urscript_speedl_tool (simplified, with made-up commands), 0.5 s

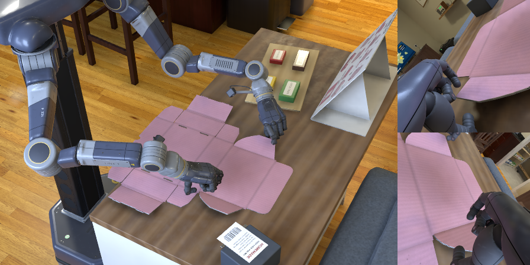R -33 1277 1137, 13 99 0, 95 -13 27, 30, tips 16 16 107, 16 78 108, 6 44 74, -10 40 66, -21 39 60. L 184 1303 1359, 16 93 -32, -17 35 92, 29, tips 16 -17 107, 16 -77 107, 6 -44 75, -10 -41 66, -21 -39 59. Base. Camera 1320, -3 68 74, 100 4 0

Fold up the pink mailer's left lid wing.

right: speedl(in_tool([0.181, -0.041, 0.063, 0.25, 0.04, 0.16]), a=5)
right: rq_move(176)
right: set_thumb([0.000, 0.000, 0.000])
right: set_index([0.000, 0.000, 0.000])
right: set_middle([0.000, 0.000, 0.000])
right: set_ring([0.000, 0.000, 0.000])
right: set_little([0.000, 0.000, 0.000])
left: speedl(in_tool([0.019, -0.014, 0.017, 0.00, 0.00, 0.00]), a=5)
left: rq_move(177)
left: set_thumb([0.000, 0.000, 0.000])
left: set_index([0.000, 0.000, 0.000])
left: set_middle([0.000, 0.000, 0.000])
left: set_ring([0.000, 0.000, 0.000])
left: set_little([0.000, 0.000, 0.000])
set_base([0.000, 0.000, 0.000])
